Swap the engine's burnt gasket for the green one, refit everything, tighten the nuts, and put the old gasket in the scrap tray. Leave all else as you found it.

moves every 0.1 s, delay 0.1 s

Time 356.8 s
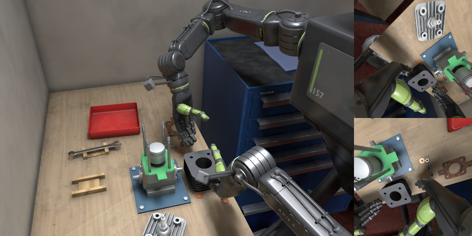C535 R513646437558541430471591529096t515476616i521617617m504618618r487618615l472615595e534583524 L525647403474525593493403524096t515512623i521398625m504394625r487393621l472399604e583621308

R503504501489531493500
R502503500492522495500
R502501499496511498500
R501499499499503500500
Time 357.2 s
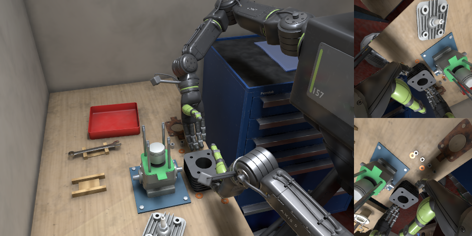C535 R513647437527524407492597523096t515476616i521617617m504618618r487618615l472615595e546581532 L524647403473524593493403523096t515512623i521398625m504394625r487393621l472399604e584622307

hold
R501499500
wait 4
Li501496499m501500500r500513502l500499500
Li502496499m502500500r500543494l502524505
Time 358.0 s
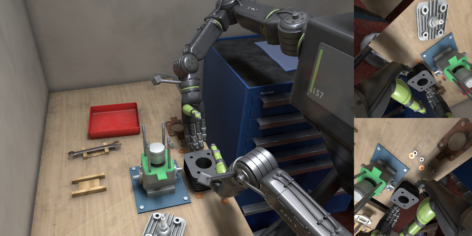C535 R513647437526524406492597523096t515476616i521617617m504618618r487618615l472615595e547581532 L524647403473524593493403523096t515512623i521398625m504394625r487393621l472399604e584622307

Li503496499r502563467l506554492
Lm502500500r503552450l507560465
Lm501500500r502524453l504536452
Lr501504474l502510464
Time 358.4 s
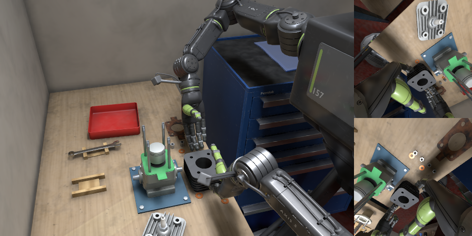C535 R513647437526524406492597523096t515476616i521617617m504618618r487618615l472615595e547581532 L524647403473524593493403523096t515512623i523394624m506394625r489456593l477451597e584622307

Ll500500488
Ll501500498
Rt500501501i501499501m500499501 Lr500500499l500500498
Rt500503503i501496504m501497502r500487504l500497503
Rt502507505i502492506m502494504r500455500l501474512
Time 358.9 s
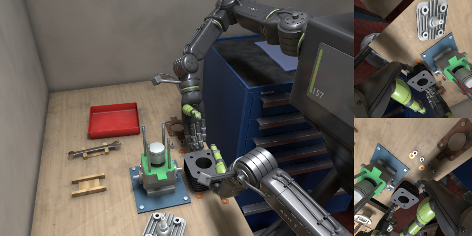C535 R513647437526524406492597523096t515476617i521617617m504618618r487618615l472615595e547581532 L524647403473524593493403523096t515512623i524394624m506394625r490460567l479461562e584622307

Rt502510505i502489506m502491505r502430475l506437502
Rt500509504i502492504m502491505r503439450l507429472
Rm501494503r503468453l505452457
Rl503484465
